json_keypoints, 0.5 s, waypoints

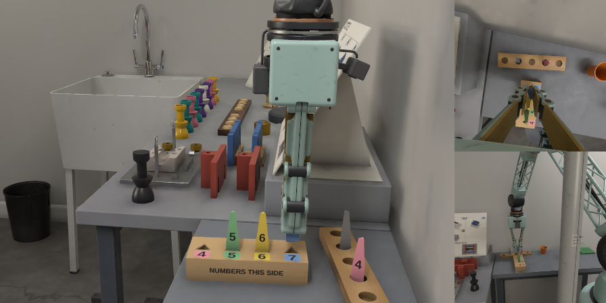R 664 323 91, 0 0 -100, 6 -100 0, 14. Camera 664 -353 375, -13 95 -28, 99 14 1
{"arm": {"points": [664.0, 323.0, 210.6, 662.5, 339.5, 90.6, 664.7, 305.6, 90.7]}}

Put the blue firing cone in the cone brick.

{"arm": {"points": [664.0, 323.0, 203.7, 663.1, 332.7, 83.6, 664.4, 312.5, 83.7]}}
